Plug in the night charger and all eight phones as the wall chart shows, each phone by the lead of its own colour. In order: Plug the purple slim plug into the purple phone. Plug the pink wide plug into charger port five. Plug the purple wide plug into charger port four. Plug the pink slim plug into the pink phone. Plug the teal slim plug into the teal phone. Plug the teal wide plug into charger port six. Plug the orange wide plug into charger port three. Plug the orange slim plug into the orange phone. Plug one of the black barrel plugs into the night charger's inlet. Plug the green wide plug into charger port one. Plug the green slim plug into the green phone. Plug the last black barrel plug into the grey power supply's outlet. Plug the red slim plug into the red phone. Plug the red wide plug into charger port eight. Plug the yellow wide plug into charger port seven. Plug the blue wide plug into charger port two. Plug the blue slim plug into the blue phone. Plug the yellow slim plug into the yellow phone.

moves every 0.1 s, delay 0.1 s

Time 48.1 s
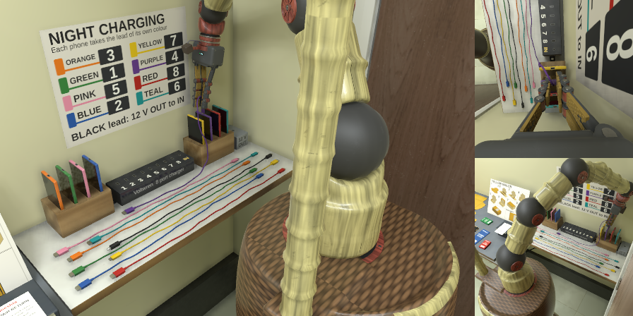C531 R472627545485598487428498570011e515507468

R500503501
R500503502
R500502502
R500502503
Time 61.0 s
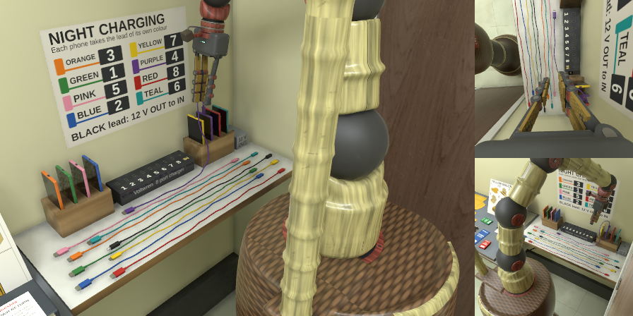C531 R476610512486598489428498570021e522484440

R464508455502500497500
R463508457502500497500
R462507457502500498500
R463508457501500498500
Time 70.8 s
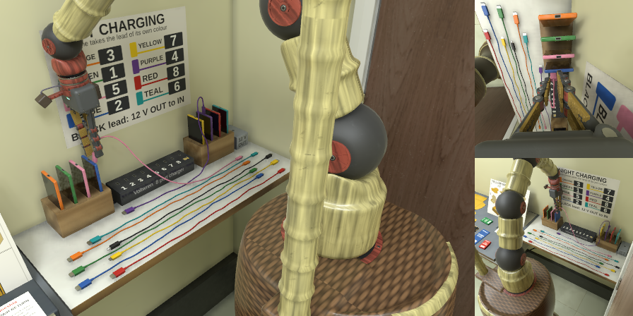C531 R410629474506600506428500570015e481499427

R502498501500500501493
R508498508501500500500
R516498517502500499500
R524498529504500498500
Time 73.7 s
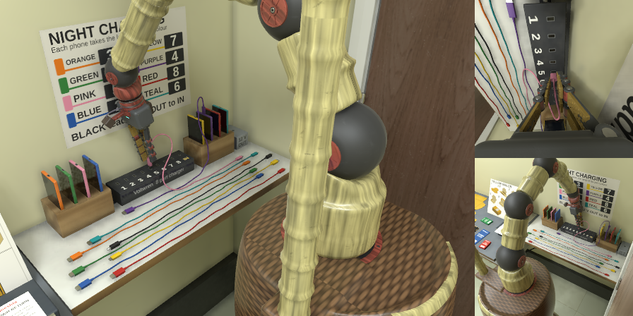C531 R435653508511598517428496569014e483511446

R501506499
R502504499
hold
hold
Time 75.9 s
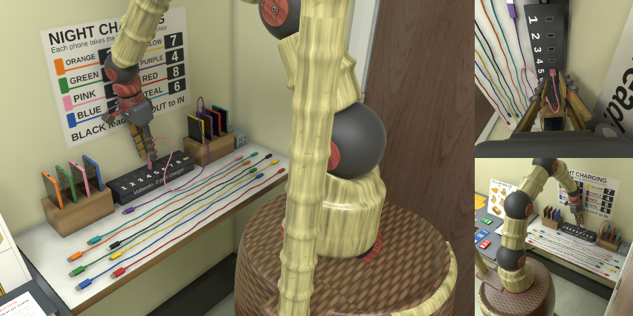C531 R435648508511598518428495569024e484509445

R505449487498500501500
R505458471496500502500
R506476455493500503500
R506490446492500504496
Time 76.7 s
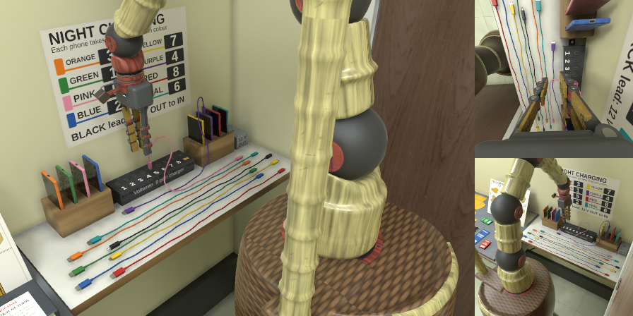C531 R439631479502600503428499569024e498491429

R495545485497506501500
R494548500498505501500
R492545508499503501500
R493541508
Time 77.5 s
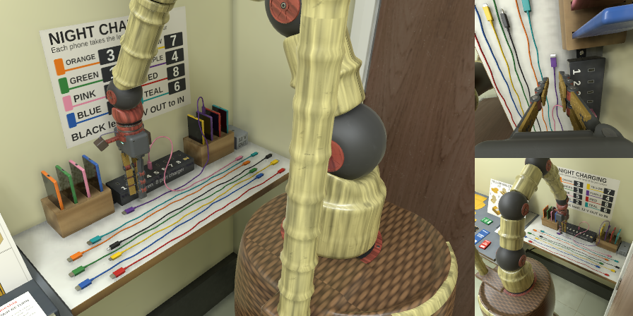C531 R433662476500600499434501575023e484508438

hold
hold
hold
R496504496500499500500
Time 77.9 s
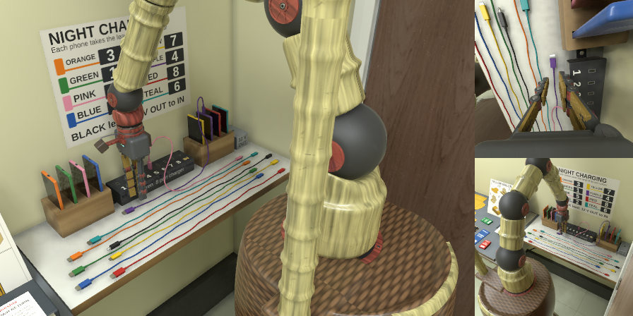C531 R433663476500600500434500575023e483509439

R491510492500497500500
R490513490501497500500
R493511492501497500500
R497509496
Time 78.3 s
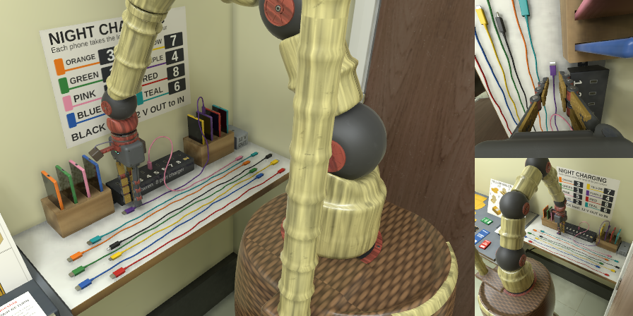C531 R430667473501600500431500573023e480512438

R500508499
R502508500
R501506500
R501503500
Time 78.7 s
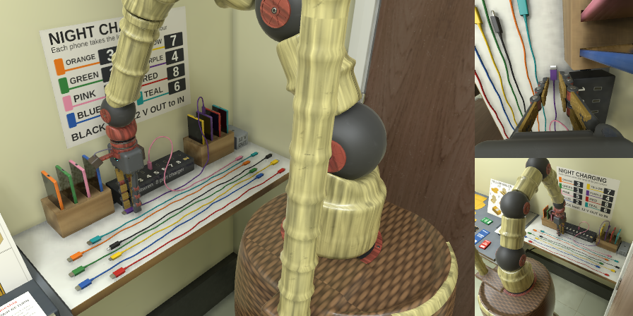C531 R429671473501600500430500572023e477515438

R501501500500500501490
hold
hold
hold
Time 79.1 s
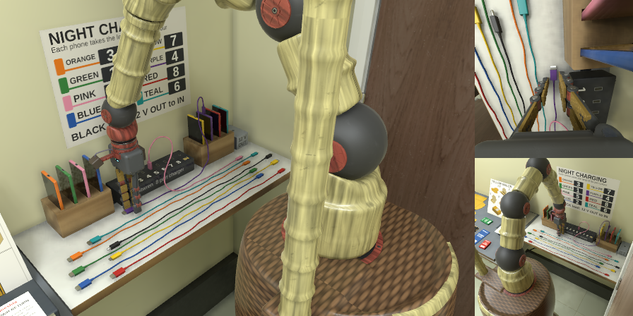C531 R429672473500600500430500572023e477515439

hold
hold
hold
hold
R503486498
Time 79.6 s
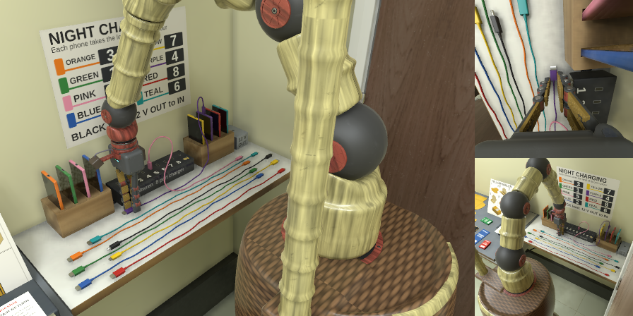C531 R429672473500600500430500572015e477515439

R506470495
R508453493
R510447491501500499500
R506445493504499496500
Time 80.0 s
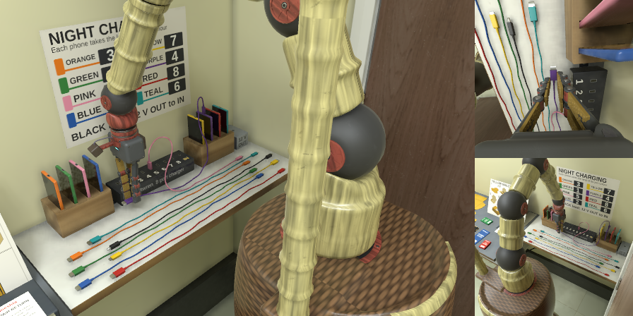C531 R431659471500600501430499572015e482507435

R502449495507499491500
R496455499510498488500
R491462504512498486500
R483471512514499486500
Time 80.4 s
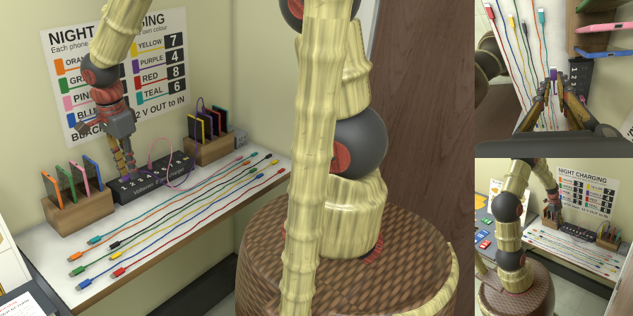C531 R431640469511599512429499570015e488497425

R476481518514500486500
R471491523514500486500
R469497523513500487500
R473500513509500492500
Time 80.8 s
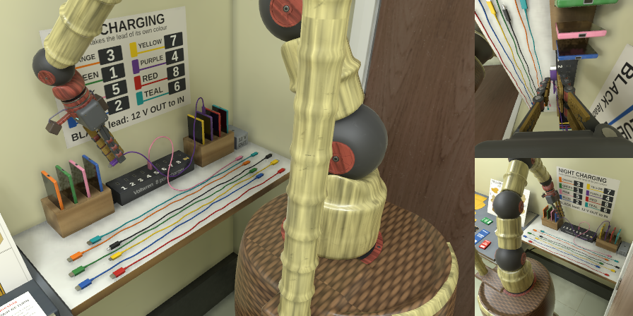C531 R421634477529591530428500570015e477502422

R479499500505500496500
R488495494502499499500
R493493493
R497492495500500501500
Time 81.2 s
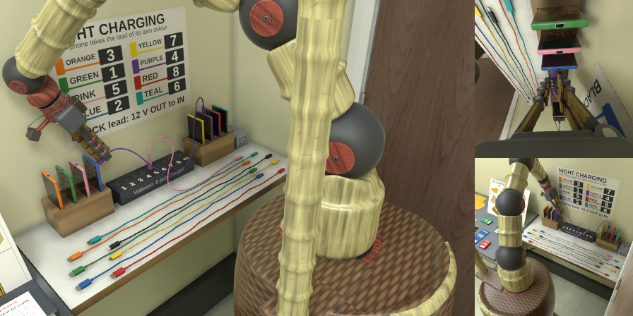C531 R412633477534587535428500569015e468509422

R498491496498500502500
R497490496495500505500
R496490496492500508500
R498492496489500511500
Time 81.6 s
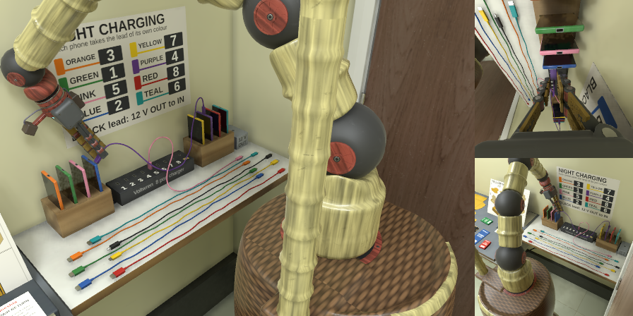C531 R411631475530590531428500570015e470507421

R499494497487500512500
R499496498486500513500
R499497498487500513500
R500498499492500509500
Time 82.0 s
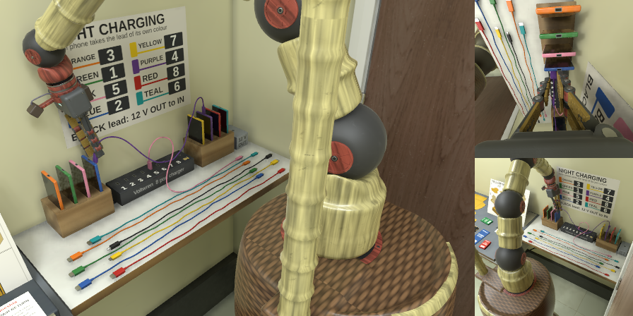C531 R410629474515598515428500569015e477502424

Re498498507
hold
R502498501500500500493
R508498509
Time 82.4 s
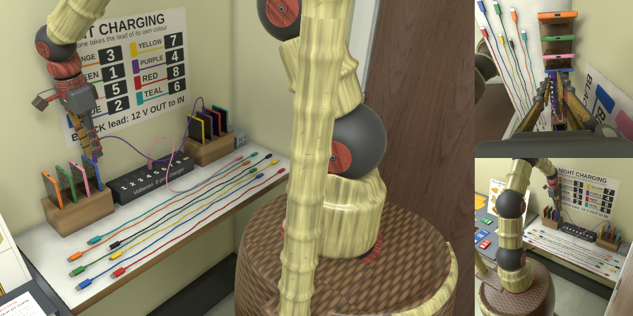C531 R410629474509599510428500569015e479500426

R516498519501500500500
R526498532503500499500
R532498541505501498500
R534498545506501497500
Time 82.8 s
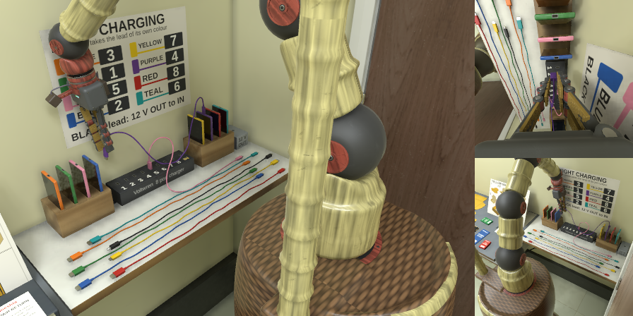C531 R416629483510599512428499569014e482499429

R533501545507500497500
R528511539506500497500
R523523531505500497500
R515535518
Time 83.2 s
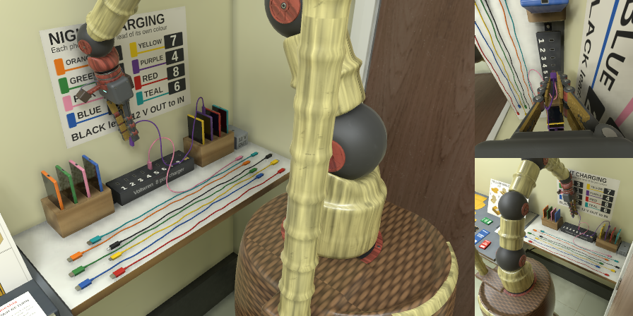C531 R428632500514597519429496570014e486500435

R506541508
R502537501
R501528499
R502514499
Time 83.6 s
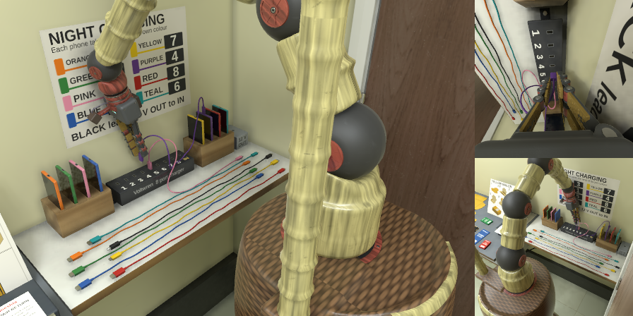C531 R430647504516596521428496570014e482508441

hold
hold
hold
hold
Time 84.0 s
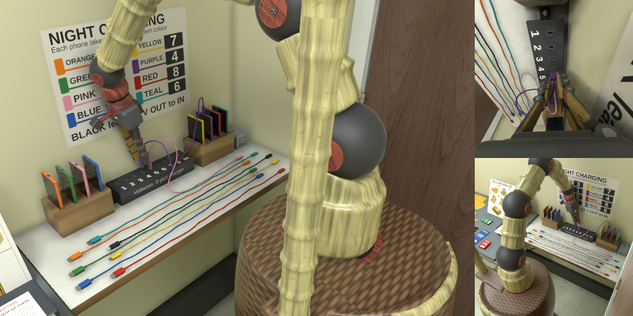C531 R431650503515597522428496570014e481510441

R500504499
R501509498499499501500
R501510498
R501507499
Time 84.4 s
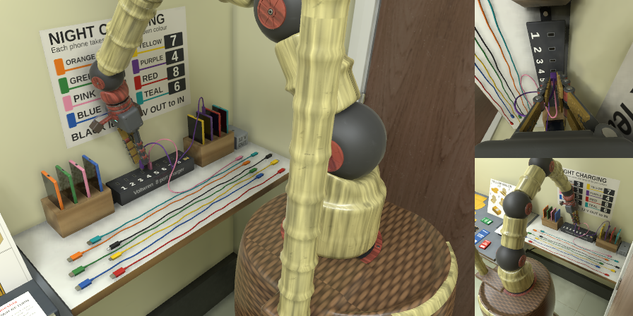C531 R431653503515597521428496569014e480511442

R501506500
R502507500
R502508500
R502509499
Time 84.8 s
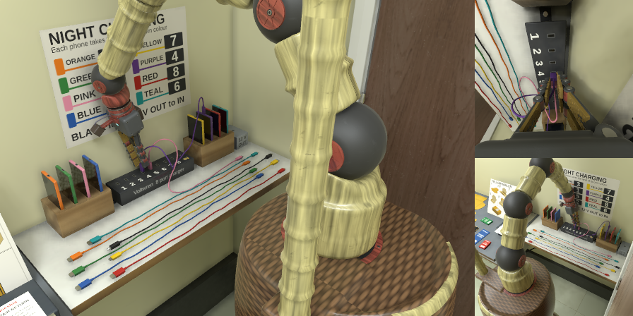C531 R430655503514597521428495569014e479512443

R502509499
hold
hold
R502506499
R502506500500500500514
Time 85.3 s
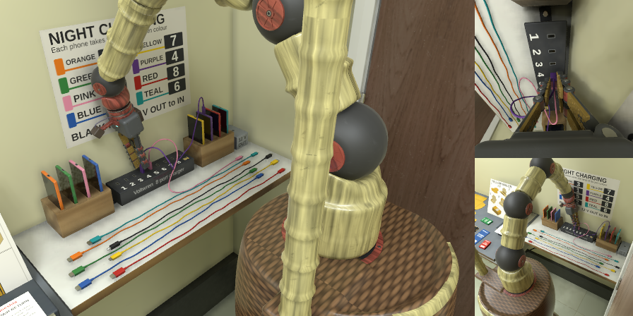C531 R430656503514597521428496569014e478514443

R502504500500500500506
R501502500500500500510
R501501500
hold
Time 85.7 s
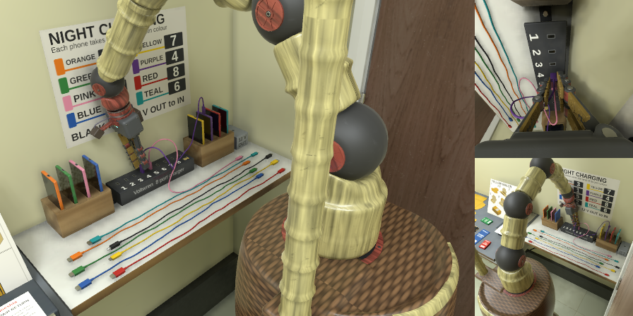C531 R430657503515597521428496569018e478514443

hold
hold
hold
R501496500
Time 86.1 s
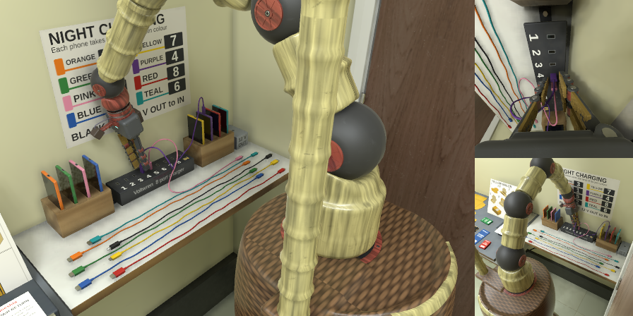C531 R430656503515597521428496569024e478514443

R502483501
R503467502
R504451502
R508445502499500501496
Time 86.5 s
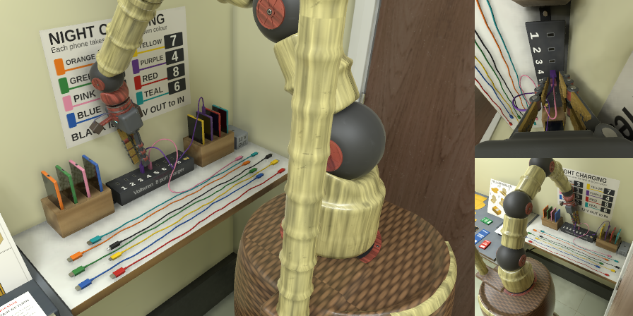C531 R430651503515597521428496569024e481510442

R520449501497500502500
R535461500495500503500
R549478498492500504506
R556491498491500506500
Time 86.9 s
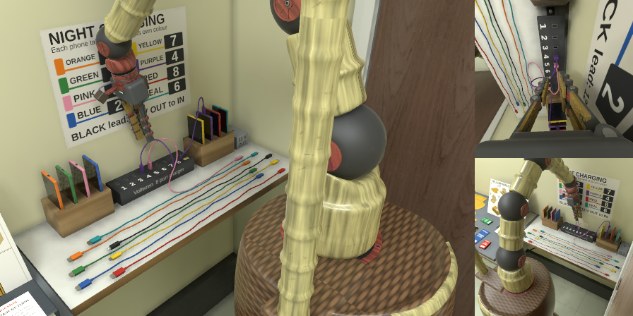C531 R438632504512598518428496569020e492497437

R559500500490500506500
R559503504490500506500
R556505513491500504500
R554509521494499503500
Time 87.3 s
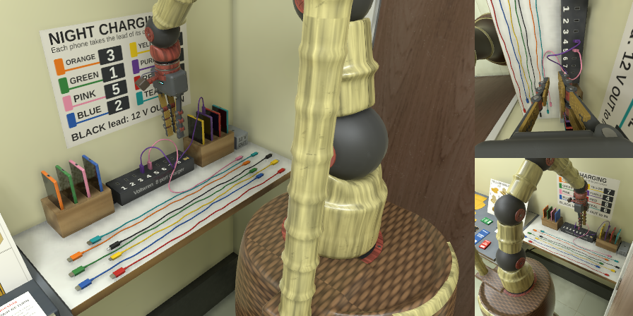C531 R460630504503600506428498569020e507491439

R548512529497498501500
R544515534499498500500
R540516539500498499500
R538517541501498499500
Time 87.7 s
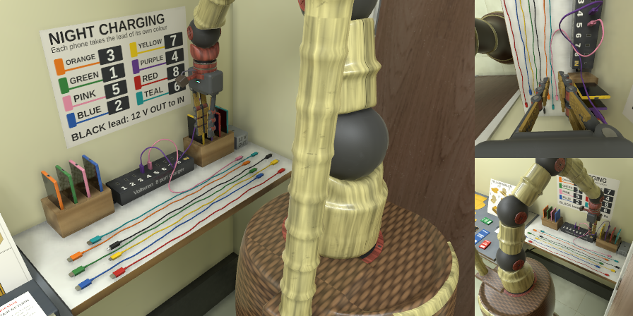C531 R480635515499600499426500568020e516493448

R536517542501497499500
R536517541
R533520538501498499500
R528525534502498499500
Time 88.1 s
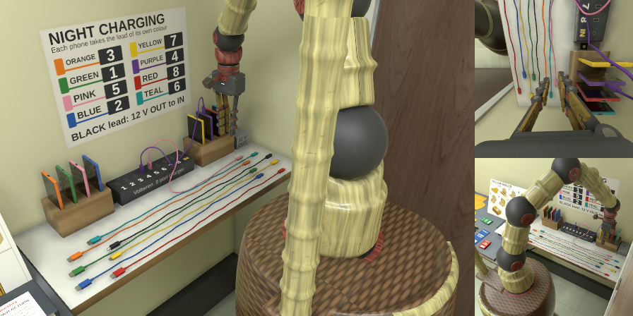C531 R495643532499600499424500565020e521501460

R518532524
R509536514
R501534506
R498527502
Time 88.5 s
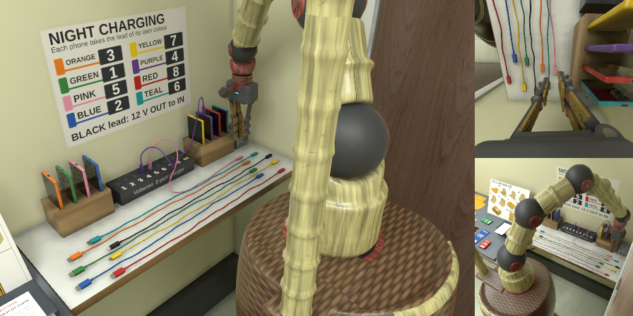C531 R503656543500600499423500564020e523512471

R498515500
R499505498
hold
hold
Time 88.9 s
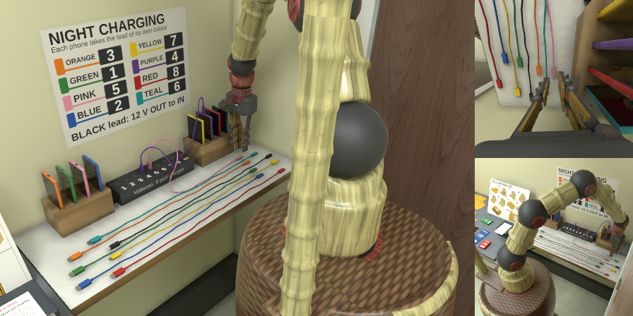C531 R503664544500600500423500564020e522517475

hold
hold
hold
R499498498
hold
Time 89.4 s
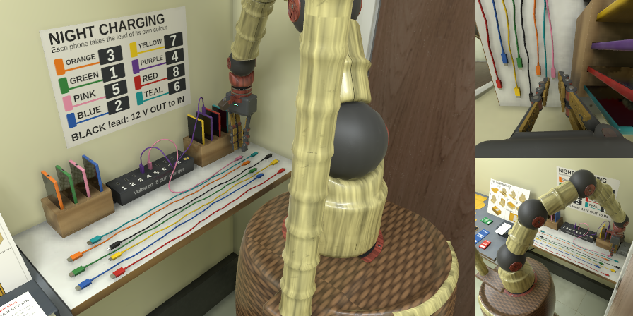C531 R503664544500600500423500564020e522517475

R499498498
hold
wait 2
R496503494500501500500
R492508489500502500500
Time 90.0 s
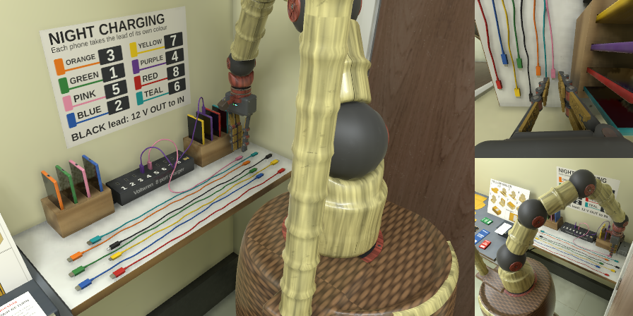C531 R503664544500600500423500564020e522517474

R491511487500503500500
R493509490500503501500
R497509494
R499508497
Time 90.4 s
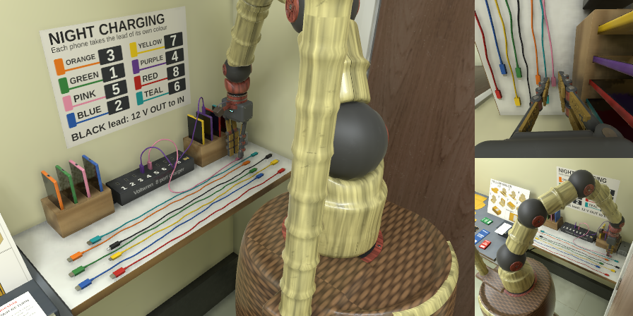C531 R499668540500600500425500566020e519518474

R498505501502500502500
R495500503504500503500
R496498503504500503500
R497498502
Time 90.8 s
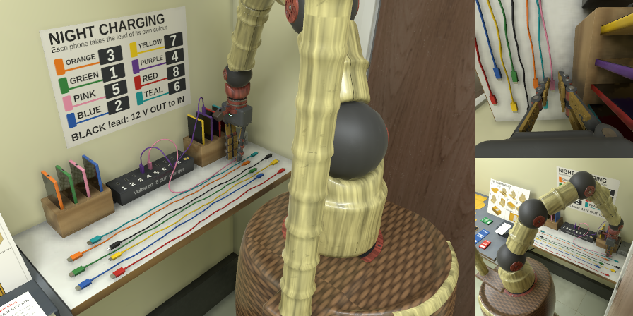C531 R498671540497600502426497567020e519519475

R499501500
R500503499
R501503498
R501500498500500500500
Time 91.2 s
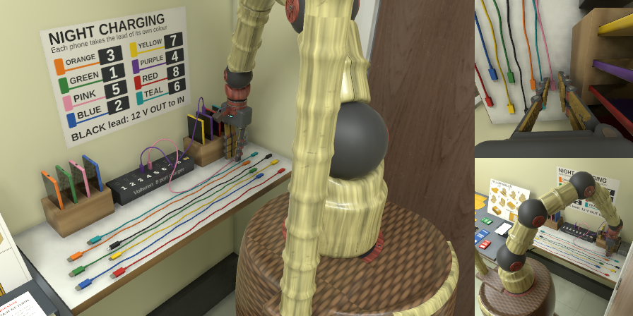C531 R498671541496600504426495567020e519520475

R501501498500500500490
hold
R500500499
hold
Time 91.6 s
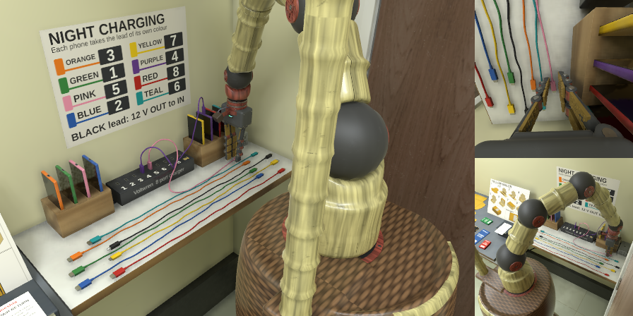C531 R498671541496600504426495567020e519520475

hold
R500500499
hold
hold
hold
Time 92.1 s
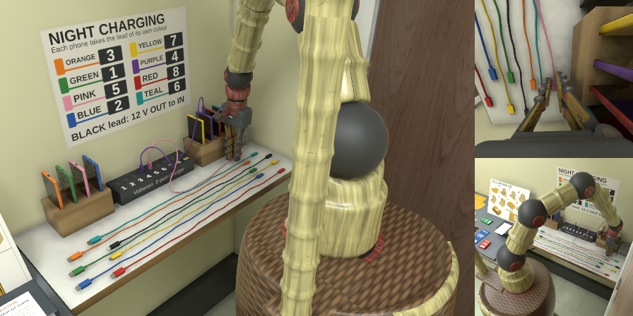C531 R498672541496600504426495567011e519520475

hold
R500499498500500500505
hold
hold
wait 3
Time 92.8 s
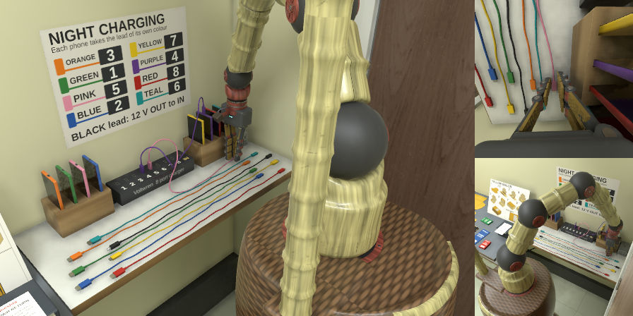C531 R498672541496600504426495567016e519520475

R500500498500500500493
hold
hold
hold
hold
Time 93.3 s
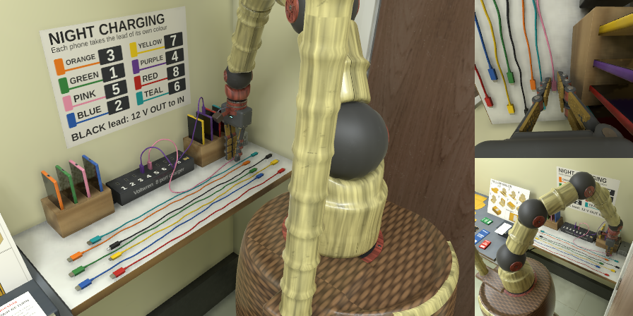C531 R498672541496600504426495567016e519520475

hold
hold
hold
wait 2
R498485493
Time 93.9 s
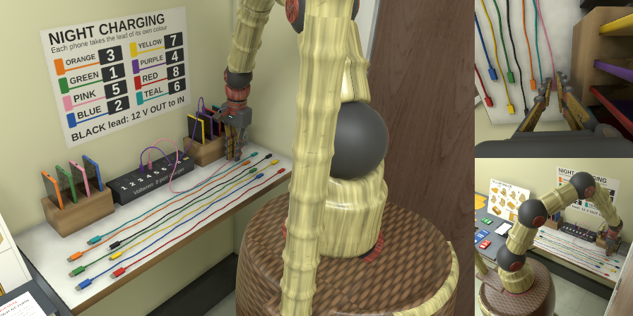C531 R498672541496600504426495567011e519520475

R496469487
R492453482
R488449477499500501500
R481451473496500502500
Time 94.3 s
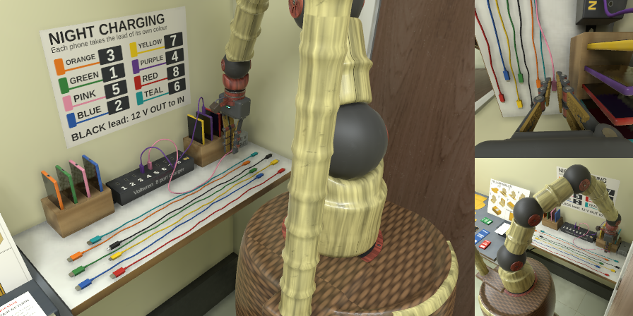C531 R495659536496600504426494567011e520512469

R474457469493501504500
R467465466490501505500
R464469465489501506500
R460472467488501507500
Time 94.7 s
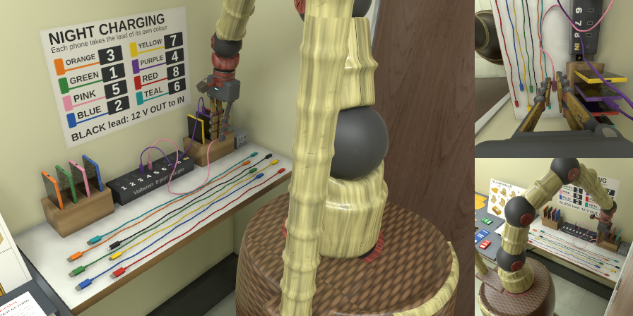C531 R485643523491599495427497568011e519501458

R458473474487501508500
R457480491486501510500
R459488511486500512500
R463496527487500513500
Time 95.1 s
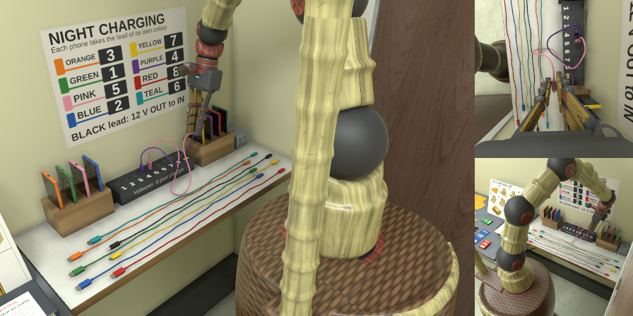C531 R468634516480596479428500569011e515499456

R471500534488500512500
R488500535491501509500
R504499532495501506500
R512497522
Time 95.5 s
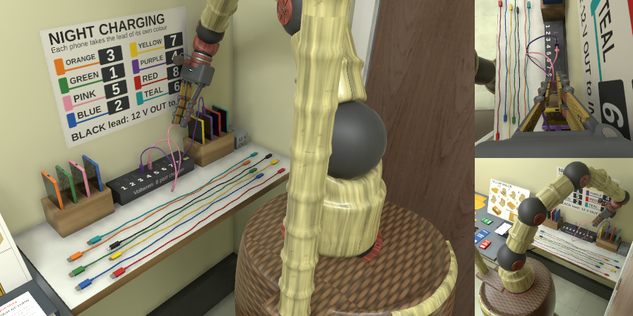C531 R458634530468588465428501569011e513512471

R511496512
R507493506
R504491504501500499500
R503490503504500497500
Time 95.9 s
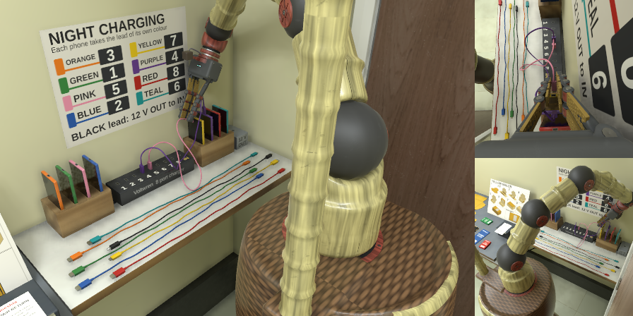C531 R463633535466587465428500569011e515516475

R503489503507500494500
R503490501511500490500
R503492501513500487500
R502494500514500486500
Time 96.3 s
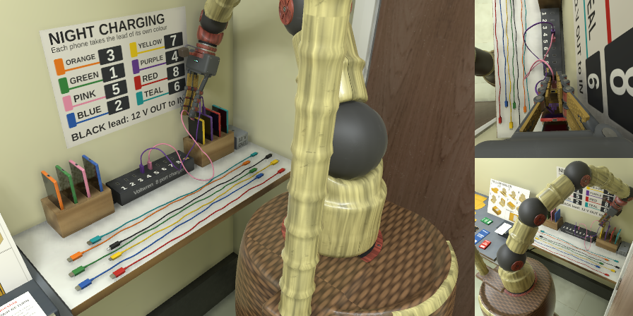C531 R464630537475593475428500569012e514511471

R502496501514500486500
R501498500514500486500
R500497500514500487494
R498489496509500491494
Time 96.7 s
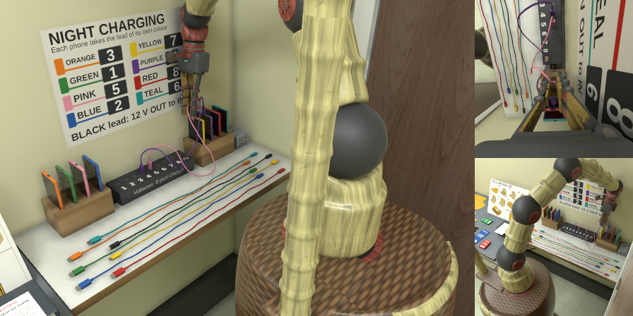C531 R464629537493600493428500569012e510505463

R494479493504500496494
R489470486500500500500
R482469479
R472478468498500502500
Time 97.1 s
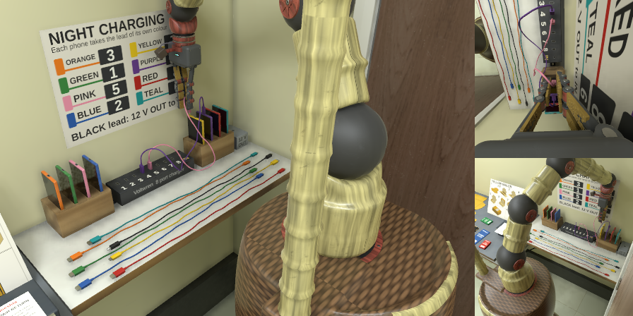C531 R461621534498600499428500569011e508500456

R464490459497500502500
R460498455497499503500
R459499456497499503500
R460499456497500504500
